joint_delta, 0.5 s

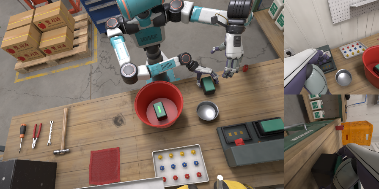R joints 90 -4 -98 98 -151 54 -163, 463 290 32, 68 8 -73, -6 100 5, 79, tips 15 1 122, 21 98 121, 4 93 123, -13 94 120, -28 93 103. L joints 89 58 -33 101 83 -101 50, 523 281 331, 1 -39 -92, -100 -8 3, 93, tips 15 19 117, 21 -113 113, 4 -115 117, -13 -115 113, -28 -110 92. Torso joints 315. Camera 925 38 1001, -44 -14 -89, 13 97 -22

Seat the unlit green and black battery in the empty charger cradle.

R509500506509509509501497t500501500i500495501m500501500r500500500l500500500 L499501501501501500501500t500500500i500500500m500500500r500500500l500500500
